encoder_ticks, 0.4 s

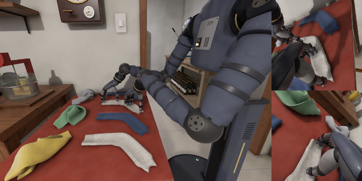R joints 19 18 -21 97 9 -74 23, 575 -194 827, 0 -1 -100, 100 0 0, 75, tips 15 2 124, 21 92 126, 4 92 125, -12 92 122, -28 93 108. L joints 28 10 -61 103 24 -70 11, 411 -100 825, 0 0 -100, -56 83 0, 75, tips 15 -2 124, 21 -92 126, 4 -92 125, -12 -93 122, -27 -92 108. Torso joints 735. Base. Camera 417 548 1161, -1 -94 -35, -100 2 -3
2264,2248,1813,3154,2153,1207,2304,75,15,2,124,21,92,126,4,92,125,-12,92,122,-28,93,108,2369,2166,1354,3216,2323,1255,2169,75,15,-2,124,21,-92,126,4,-92,125,-12,-93,122,-27,-92,108,735,0,0,2048

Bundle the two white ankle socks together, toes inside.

2260,2247,1812,3146,2151,1218,2304,75,15,2,124,21,92,125,4,92,125,-12,92,122,-28,93,108,2365,2166,1351,3208,2319,1264,2167,75,15,-2,124,21,-92,126,4,-92,125,-12,-93,122,-28,-94,107,735,0,0,2048
